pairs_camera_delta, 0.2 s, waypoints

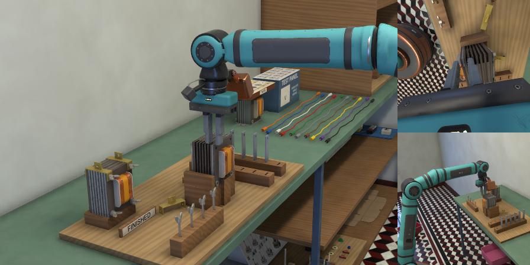R 38 16 1385, 2 95 31, -86 -14 49, 18. Base. Camera 653, -3 -95 -31

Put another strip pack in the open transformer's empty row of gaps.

position x=-1 y=-1 z=-1 | base forward=+0 left=+0 turn_left=+0.0
